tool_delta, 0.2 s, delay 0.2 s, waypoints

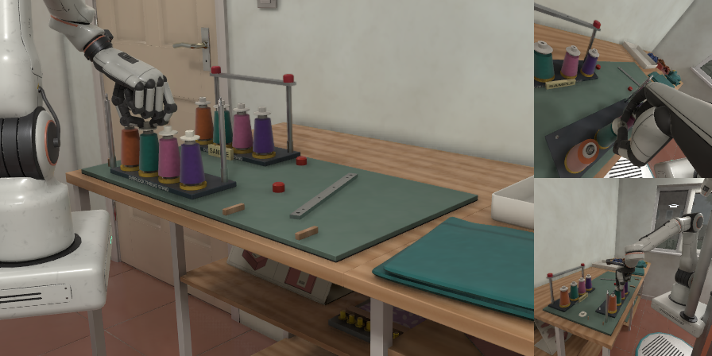R -277 336 1573, 5 100 3, 96 -4 -28, 3, tips 24 48 152, 27 80 154, 9 64 89, -15 61 79, -31 59 72. Base. Camera 466, -1 28 96, 100 3 0

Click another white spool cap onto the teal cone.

R500501495500498500497t502515496i502486494m500499500r500500500l501500500 B500500500
